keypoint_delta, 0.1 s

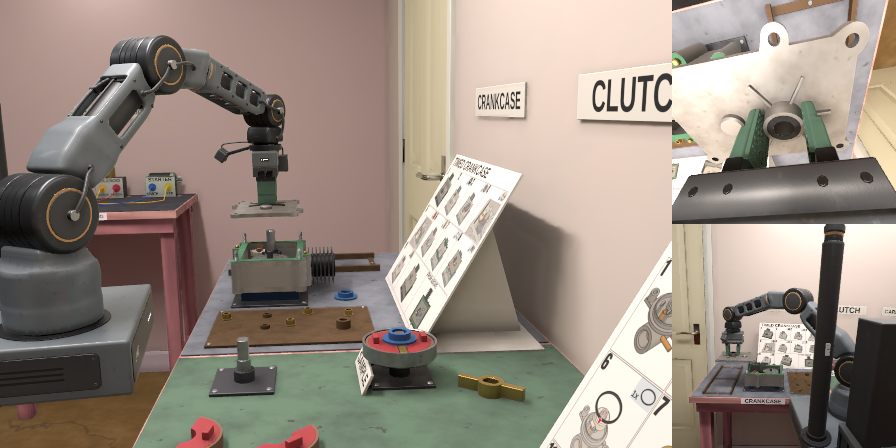R -155 186 1401, 0 100 0, -5 0 100, 36. Base. Camera 354, 0 17 98, 100 2 0

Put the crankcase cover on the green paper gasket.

R506498458500501509501501489 B500500500
